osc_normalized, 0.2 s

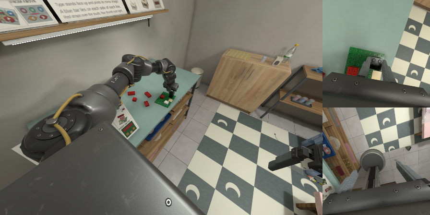R 349 -155 352, 0 0 -100, 0 -100 0, 110. L 715 456 61, 37 7 -93, 19 -98 0, 30. Base. Head 40 47. Camera 111 75 641, 52 43 -74, 64 -77 1

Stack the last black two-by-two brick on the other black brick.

[0.000, 0.000, 0.000, 0.000, 0.000, 0.000, -1.00, -0.001, 0.002, -0.015, -0.015, 0.005, -0.001, 1.00, 0.000, 0.000, 0.000, 0.000, 0.000]
